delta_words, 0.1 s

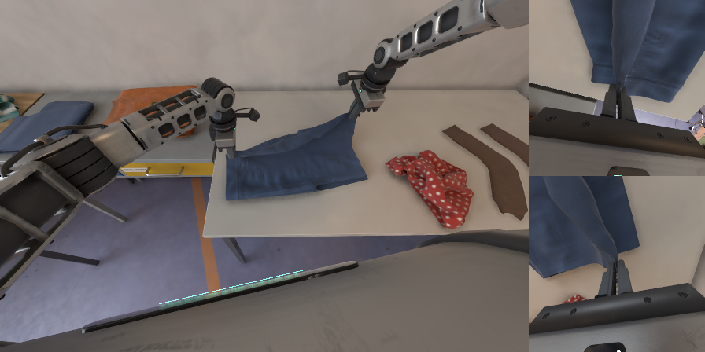R 300 409 514, 0 98 20, -11 -20 97, 5. L -107 459 382, 0 100 0, 9 0 -100, 5. Base. Head -12 57. Camera 1328, 0 84 54, 100 0 0

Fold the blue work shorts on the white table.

R up 1 tipaway 0 close 2 L up 1 close 1 B500500500
